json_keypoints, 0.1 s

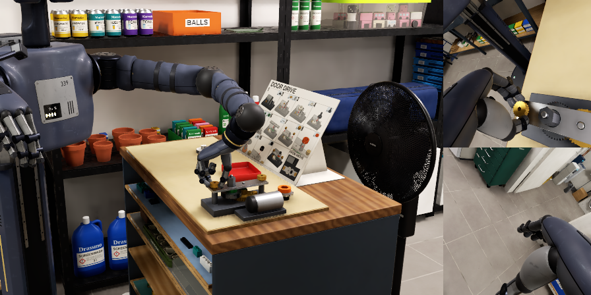R 455 -353 306, 0 0 -100, 100 0 0, 96, tips 15 -12 123, 21 106 124, 4 106 125, -13 107 122, -28 104 102. L 515 181 95, 0 0 -100, 98 17 0, 20, tips 15 -30 124, 23 -65 124, 6 -63 124, -10 -40 62, -21 -39 55. Base. Camera 1283 -882 590, -55 78 -29, 82 58 0
{"right": {"points": [455.0, -353.3, 425.7, 396.9, -353.4, 305.7, 512.9, -353.3, 305.6], "thumb": [14.9, -12.0, 123.1], "index": [21.1, 105.6, 124.2], "middle": [3.9, 106.3, 125.3], "ring": [-12.5, 106.7, 121.6], "little": [-28.2, 104.4, 102.2]}, "left": {"points": [515.0, 181.0, 214.6, 534.0, 184.0, 94.5, 495.1, 177.1, 94.6], "thumb": [15.2, -29.5, 123.7], "index": [23.1, -64.6, 124.4], "middle": [5.7, -63.5, 123.6], "ring": [-9.8, -39.9, 61.5], "little": [-20.6, -39.1, 55.4]}, "base": [0.0, 0.0, 0.000]}

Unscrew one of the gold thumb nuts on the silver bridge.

{"right": {"points": [454.3, -353.3, 425.9, 396.2, -353.3, 305.9, 512.2, -353.3, 305.9]}, "left": {"points": [512.5, 180.6, 214.3, 523.8, 184.6, 94.3, 501.2, 176.2, 94.3], "thumb": [16.2, -41.3, 120.5], "index": [22.9, -59.8, 123.5], "middle": [5.7, -60.4, 122.6], "ring": [-9.8, -39.9, 58.6], "little": [-20.2, -39.0, 54.0]}}
